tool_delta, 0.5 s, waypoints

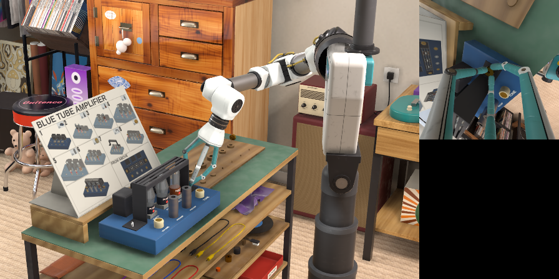R -58 914 1956, -42 91 -7, 74 29 -60, 15, tips 0 -11 196, 15 1 198, -10 13 199. Base. Camera 992, 0 37 93, 100 -1 0

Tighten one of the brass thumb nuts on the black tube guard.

R500499502500500502485t500506498i482500495m510485494 B500500500
